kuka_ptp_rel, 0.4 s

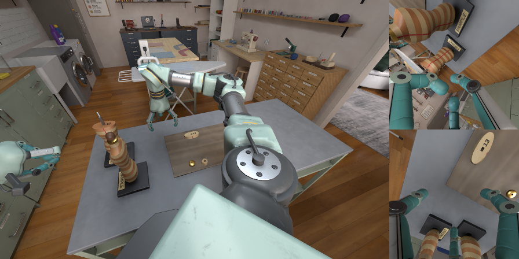R joints 80 67 -75 92 -135 116 26, 489 -462 146, 4 -4 -100, -76 65 -6, 111, tips 0 -63 147, 55 32 147, -55 32 147. L joints 71 13 -51 95 -141 101 149, 561 -74 243, 24 -59 -77, -29 71 -64, 9, tips 0 0 147, 17 -9 108, -16 -10 108. Torso joints 415. Base. Head -59 42. Camera 70 -74 597, 38 -63 -67, -85 -52 0

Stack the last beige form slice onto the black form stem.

R: PTP_REL {A1 -8.91, A2 8.36, A3 1.11, A4 -2.02, A5 5.51, A6 -12.46, A7 -3.89}
R: GRIP(111.2)
L: PTP_REL {A1 -0.01, A2 0.02, A3 0.02, A4 -0.05, A5 0.03, A6 -0.02, A7 -0.06}
L: GRIP(9.6)
